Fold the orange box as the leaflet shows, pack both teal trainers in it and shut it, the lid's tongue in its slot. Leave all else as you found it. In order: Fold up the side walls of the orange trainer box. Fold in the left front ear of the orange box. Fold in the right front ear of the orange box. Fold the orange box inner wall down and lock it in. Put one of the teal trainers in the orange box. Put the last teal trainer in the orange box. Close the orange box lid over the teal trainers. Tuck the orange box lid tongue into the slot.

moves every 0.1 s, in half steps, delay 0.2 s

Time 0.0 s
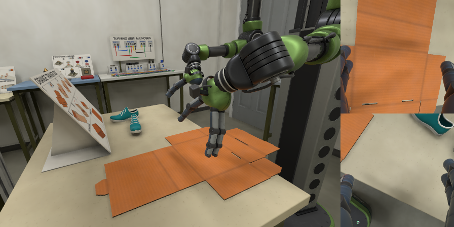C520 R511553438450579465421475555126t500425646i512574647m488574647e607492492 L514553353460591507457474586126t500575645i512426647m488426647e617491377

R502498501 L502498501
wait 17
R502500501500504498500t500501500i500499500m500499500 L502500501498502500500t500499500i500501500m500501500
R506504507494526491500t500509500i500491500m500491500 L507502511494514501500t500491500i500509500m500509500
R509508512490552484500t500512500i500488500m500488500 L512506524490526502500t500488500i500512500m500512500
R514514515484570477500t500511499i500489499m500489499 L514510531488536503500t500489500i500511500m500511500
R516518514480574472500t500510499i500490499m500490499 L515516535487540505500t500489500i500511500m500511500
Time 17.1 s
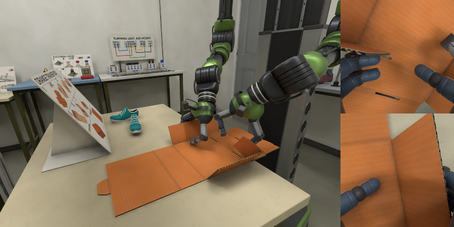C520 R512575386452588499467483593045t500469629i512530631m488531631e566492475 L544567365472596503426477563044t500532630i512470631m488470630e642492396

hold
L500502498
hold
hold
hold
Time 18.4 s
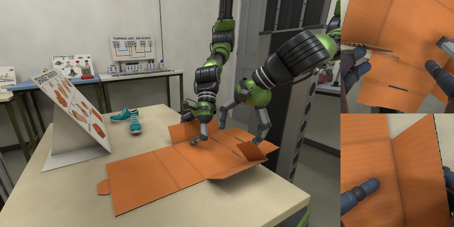C520 R512575386452588499467483593045t500468630i512530631m488531631e566492475 L545557357477597498433486573085t500551645i512445649m488452646e639492394

L453508415483534484500i500507498
L446524427489524490500i500508498
L441542441497514495500
L440554453502508500500
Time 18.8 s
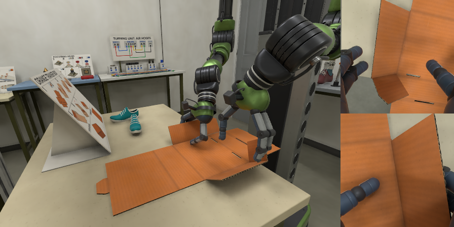C520 R512575386452588499467483593046t500468630i512531631m488530631e566492475 L538556341486599490452502588089t500552646i512443648m488449647e623491382

L454564475509504504500
L472568497512502507500
L483550521503500503500
Ri500500499 L483524539489498497500
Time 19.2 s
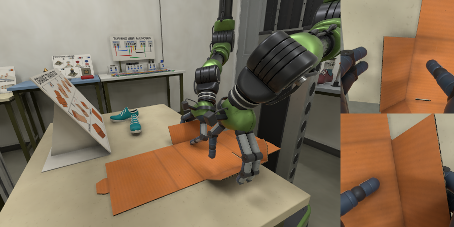C520 R512575386452588499467483593046t500468630i512531631m488530631e566492475 L528565332487599491458503591087t500552646i512448647m488449647e609487372

Rt500490503 L480504551474496488500
L482496550465494484500
L486500535467494484500
R504512507504500499500t500491503 L493508522472496489500
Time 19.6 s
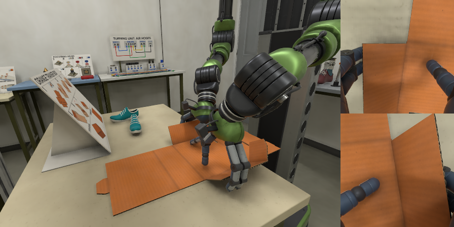C520 R512575386452588499467483593046t500468630i512531630m488530631e566492476 L525571337489599488457506590087t500552646i512448647m488449647e607487373

R512498515497494495500 L496510509484498494500
R528486528486490487500i500499500 Lt500502500i500501500
R554482548479484481500t500496501m500500499 Lt500504500m500502500
R576484561474482478500t500507498i500498500m500498499 Lt500505500
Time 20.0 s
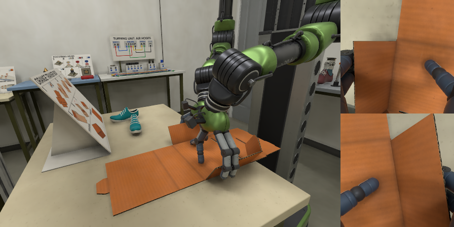C520 R512575386453588498466484593048t500465630i512531630m488530631e566492476 L523570342496596472456524587085t500549645i512448647m488447647e608488378

R596494568478480479500t500512496i500497499m500496498 Lm500503500
R608502567483480482500t500511496i500497499m500496499 Lt500506500i500501500
R613506564490480484500t500501500i500501501m500502501
R611508554493482487500 L502514500495498497500t500507500
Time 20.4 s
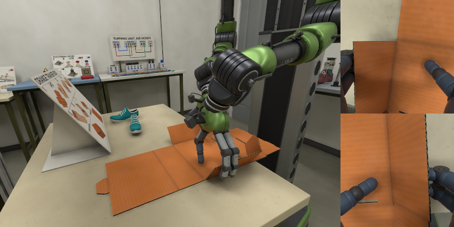C520 R524573395465592482457501590045t500467630i512529630m488529630e574491491 L523570342496596472457523587084t500550645i512448647m488448646e608488378

R589504516495494487500t500497501m500503501
R559498472497508486500 L502514500t500508500
R531490443496522485500i500501500
R514484432496532483500 Lt500509501
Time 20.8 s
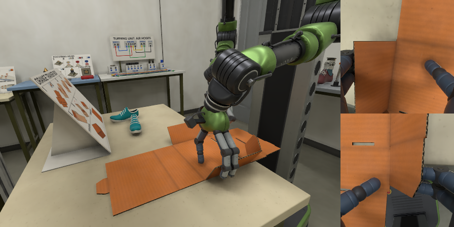C520 R543574404474593474449509585044t500469630i512530631m488530631e579488505 L523570342496596472456524587084t500550645i512449646m488448646e607488378

R500480436495536481500 L502514500t500510501
R488476439493538481500
R473476445496540483500 Lt500511500
R459478446496540483500 Lt500511499m500501501
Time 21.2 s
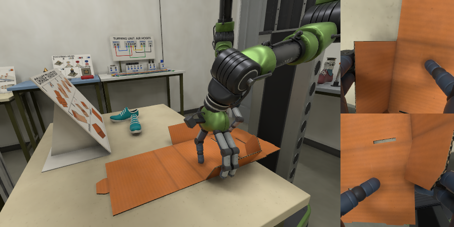C520 R547572394479595476464516592045t500469630i512532631m488530631e574490500 L523570342496596472457524587084t500550646i512449647m488449646e607488378

R447482454496540485500i500498499
R444490461495536487500
R456494474496526493500 Lt500512498m500501500
R474498486500510500500
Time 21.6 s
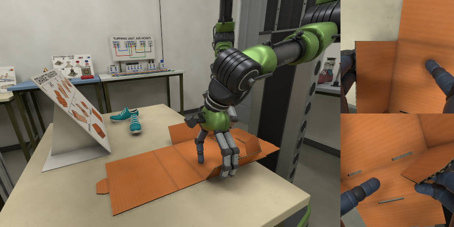C520 R541568385484596477488521597045t500469630i512532631m488530631e572491492 L523570342496596472456524587085t500551646i512449647m488449647e607488378

R504502515509482512500i500498500
R531504540517456525500
R549504555523438533500 Lt500511499
R557506562525430535500 Lm500500499
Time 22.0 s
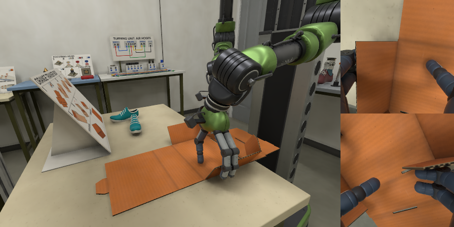C520 R536567382483596479497521598045t500469630i512530630m488530631e571492489 L523570341496596472456524587086t500552645i512449647m488449647e608488378

R556504558525428535500
R555504552527428532500i500501500 Lm500499500
R550502543526428528500
R546502534527426524500 Lt500512499
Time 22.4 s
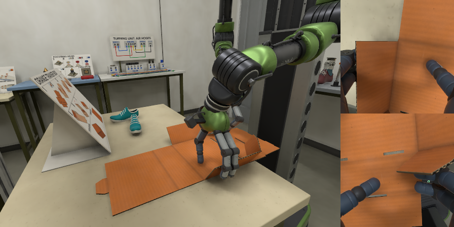C520 R545568392471594484457503590044t500469630i512529630m488530631e572490497 L523570341496596472456524587086t500552645i512449647m488450646e607488378

R544502528528426522500
R545504523530426521500
R547504523530426521500
R549504522530426521500
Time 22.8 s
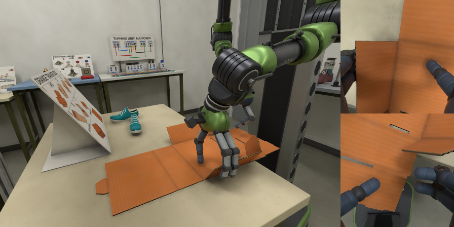C520 R553568398462591484425480563044t500469630i512530630m488530631e570490500 L523570341496596472456524587087t500552645i512449647m488448647e607488378

R551504522530426519500
R550504518527430518500
R536504513520450513500
hold
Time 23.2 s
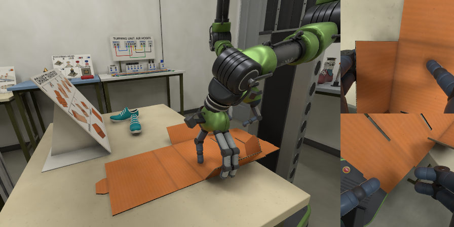C520 R561569402458589482410462520044t500469630i512530630m488530631e567490498 L523570341496596472456524587087t500552646i512449647m488448647e608488378

hold
hold
hold
hold
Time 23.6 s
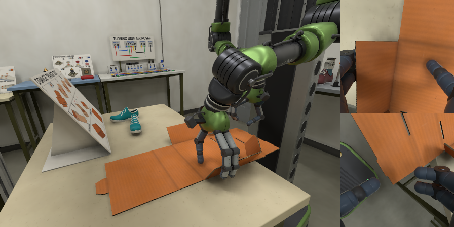C520 R566569403457588480411455496044t500469630i512530630m488530631e566491496 L523570341496596472456524587087t500552646i512449647m488448647e608488378

hold
R498502499
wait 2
R498500500
hold
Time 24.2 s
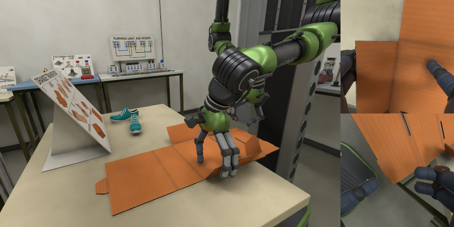C520 R566570403457588480410456496044t500469630i512530630m488530631e566491496 L523570341496596472456524587087t500552646i512449647m488448647e608488378

hold
R498516499
R495534497
R495546495
R495546495500502498500
R488536493
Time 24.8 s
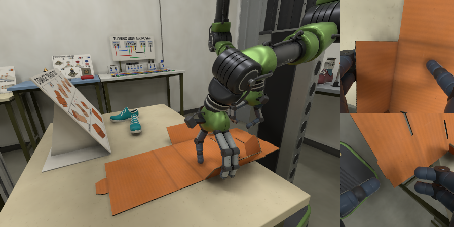C520 R565573403457588481411455496044t500469630i512530630m488530631e566491495 L523570341496596472456524587087t500552646i512449647m488448647e608488378

R480522493
R470510487
R467502486
R472492487
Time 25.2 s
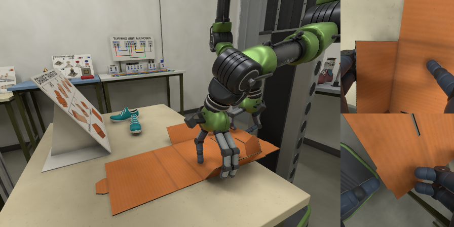C520 R563579401457588481410456497044t500469630i512530630m488530631e567491492 L523570341496596472456524587087t500553646i512449647m488448647e608488378

R479482491
R486466495499500502500 Lt500512498
R491454498499500504500
R489438497498500507500
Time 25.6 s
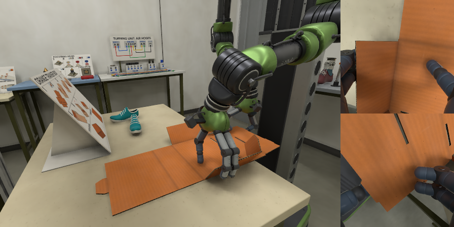C520 R559577399458588481410456497045t500468630i512530630m488530631e568491491 L523570341496596472456524587087t500553646i512449647m488448647e608488378

R482426492496500507500 Lt500511499
R472418489494502510500
R464418487493504512500
R456422482489508515500 Lt500510499
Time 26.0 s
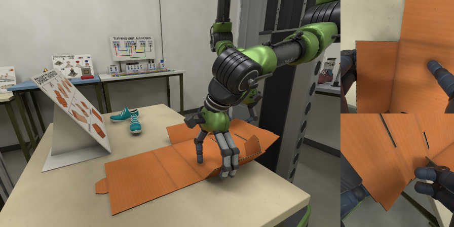C520 R557566398455587479412453498045t500468630i512530630m488530631e568491493 L523570341496596472456524587088t500554645i512449647m488448647e607488378

R449428478487508516500
R442436476485510514500
R438446475483512515500 Lt500509500
R436458477482516511500t500502499
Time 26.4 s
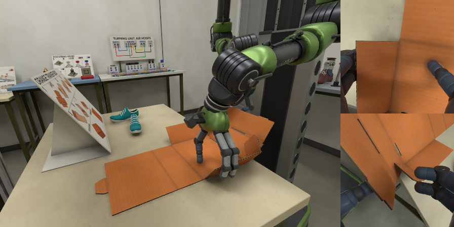C520 R549553395447581476416446504045t500468630i512530630m488530631e569491495 L523570341496596472456524587088t500554645i512449647m488448647e607488378

R439468479481518507500
R444478481484518502500
R450488484485516498500 Lt500508499
R466494490489512499500
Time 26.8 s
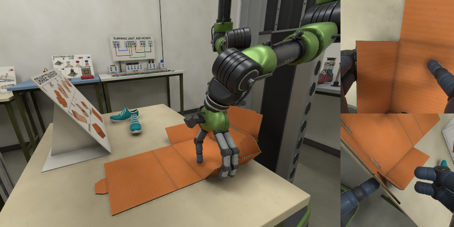C520 R538546391440575473420443517045t500468629i512530630m488530631e570491495 L523570341496596472456523587088t500554646i512449647m488448647e607488378

Lt500501500i500502500m500502500
R494500500 Lt500495500i500504500m500504500
hold
Li500504500m500504500
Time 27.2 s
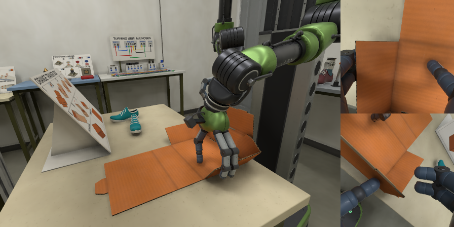C520 R533545390439574473421444526045t500468629i512530630m488530631e571491493 L523570341496596472456523587087t500553645i512449646m488448647e607488378

Rt500501500 Lm500503500
Lt500499501i500502501
Lm500501501
R500502500499500496500t500496506i500506506m500505505 Li500501500
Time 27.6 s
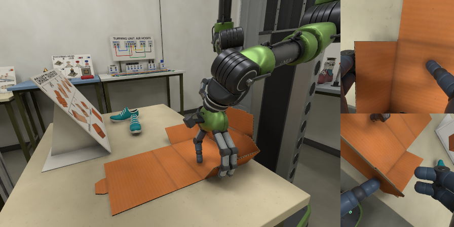C520 R533545390439574473421444526045t500469629i512530630m488530631e571491493 L523570342496596472456524587084t500552645i512451646m488450646e607488378

R497504505493506487500t500486518i500514517m500514516 Lt500500501
R493506512484510477500t500478518i500520515m500520515 Lm500501500
R492508517478514473500t500483511
R492508518476514471500t500489504m500507502
R493508520476516469500t500495501
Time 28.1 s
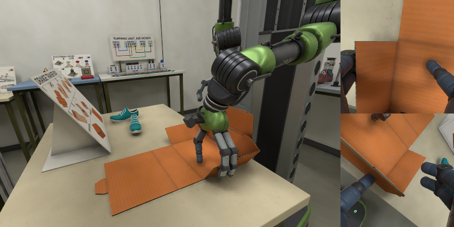C520 R532545391443577471418450530074t500454645i512545645m488545645e572491495 L523570342496596472456524587085t500552645i512451646m488449647e607488378

R491508521476516469500t500498500i500501500
R491510521477516469500t500500499
R491512521477516469500
R493514522477516469500t500504499
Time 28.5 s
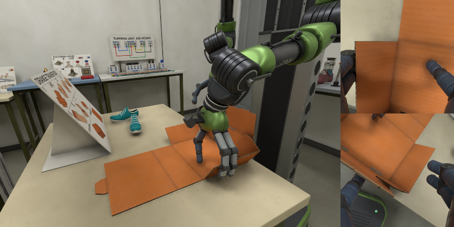C520 R531547394455582465414471543093t500442648i512551647m488552647e577490499 L523570342496596472456524587084t500552645i512451646m488449647e607488378

R491518523476516469500t500505499
R491524521476516471500t500505498
R489534521478518471500t500505499
R488548524482520470500t500504499
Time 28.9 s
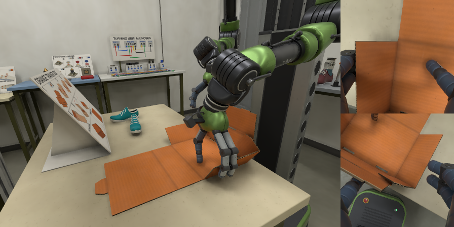C520 R531549397467584457416494553091t500443647i512552647m488552647e583488501 L523570342496596472456523587084t500552645i512451646m488449647e607488378

R488562526483518467500t500504499
R489568521481512468500
R492562508480504470500t500503500
R499538482484494477500
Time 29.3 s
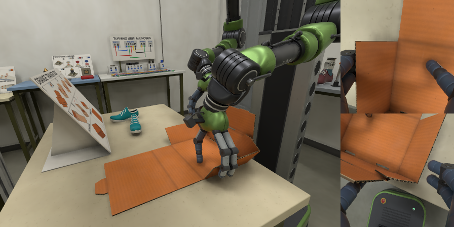C520 R529557401477583450423516561088t500447645i512552647m488552647e587488498 L523570342496596472456524587084t500552645i512451646m488449647e607488378

R506510457488486485500
R507488447493480489500t500501501
R507478447496478491500
R504472450496476491500t500499501
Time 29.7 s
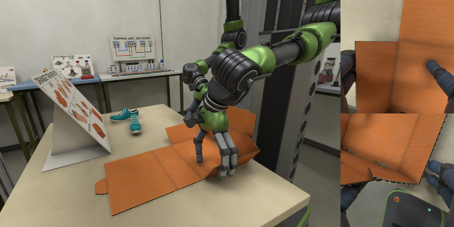C520 R529564400490580441425533557086t500449645i512552647m488552647e583490491 L523570342496596472456524587084t500552645i512451646m488449647e607488378

R505472455496478491500
R502478468496484493500t500499500i500498500
hold
Ri500497500
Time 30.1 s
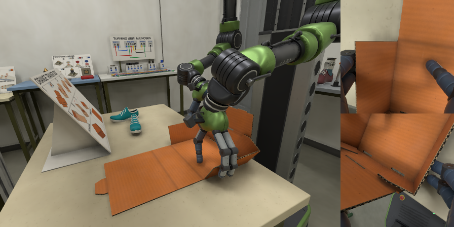C520 R530561392502578438421539546088t500448646i512554646m488552647e576492486 L523570342496596472456524587084t500552645i512451646m488449647e607488378

Ri500496500
Rt500499500
Ri500495501 Lt500501500
Li500514500m500516500
Ri500495501
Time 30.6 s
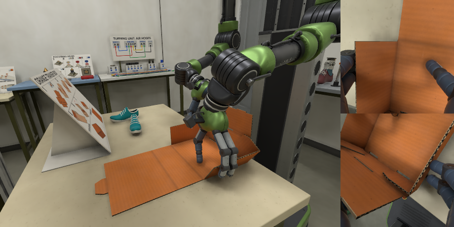C520 R530559390506577437420541543089t500447646i512554646m488552647e574492484 L523570342496596472456524587084t500552645i512451646m488449647e607488378

Ri500495500 Li500510501m500512500
Ri500495500 Li500500501m500499500
Ri500494500 Lt500503500i500497500m500496500
Lt500504500m500496500
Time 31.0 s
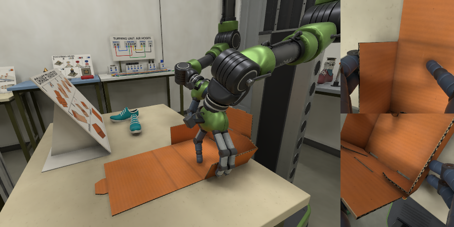C520 R530559390506577437420541543089t500447646i512553647m488552647e574492484 L523570342496596472456524587073t500552645i512462647m488462647e607488378

Lt500500501i500508500m500507500
Li500509500
Lm500508500
Rt500501500 Lt500501501i500503500
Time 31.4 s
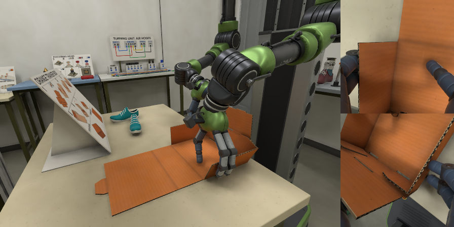C520 R530559390506577437420541543088t500446646i512552646m488552647e574492484 L523570342496596472456524587075t500552645i512461647m488459647e607488378

Li500499500m500505500
Lt500502500i500499500m500505499
Lt500503500i500504499m500504499
Lt500504500i500505499m500502499
Ri500495501 Lt500500501i500511500m500510501
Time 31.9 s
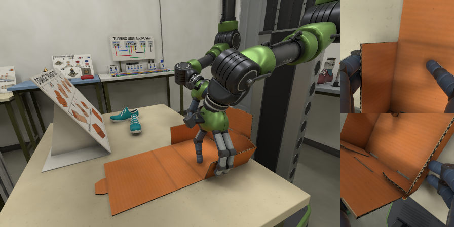C520 R530559390506577437420541543088t500447646i512552646m488552647e574492484 L523570342496596472456524587068t500552645i512465647m488468646e607488378

Rt500501499 Li500507502m500506502
Li500507502
Lt500501501i500507502m500500502
Lm500501501
